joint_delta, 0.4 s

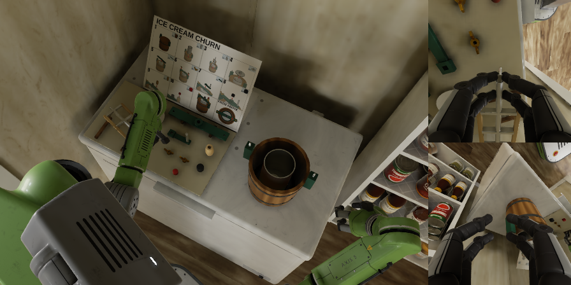R joints 18 -2 70 53 152 142 -24, 573 -243 277, 27 36 -89, -80 60 0, 22, tips 18 -19 147, 18 19 147, -18 19 147, -18 -19 147. L joints 28 -12 53 59 122 131 101, 404 423 71, -15 12 -98, -99 1 15, 1, tips 18 8 145, 18 -8 146, -18 -10 146, -18 10 146. Torso joints 834. Base. Camera 97 -167 1370, 32 29 -90, 66 -75 0

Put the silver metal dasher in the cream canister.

R501499501501500501499499t500500500i500500500m500500500r500500500 L369500570424325546379499t500470480i500542468m500543467r500456467 B500500500
